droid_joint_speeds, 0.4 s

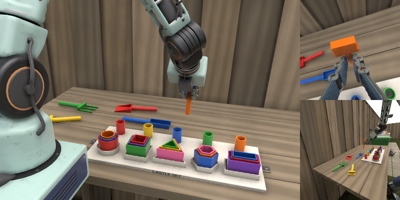R joints 12 24 -43 130 97 48 -128, 459 -270 901, 71 1 -71, -2 -100 -3, 15. Torso joints 276. Base. Camera -315 -347 1202, 89 24 -39, 26 -97 1

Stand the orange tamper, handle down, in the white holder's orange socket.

[0.61, 0.23, -0.16, -0.45, -0.48, 0.56, 0.08, 1.00, 0.000, 0.000, 0.000, 0.000]
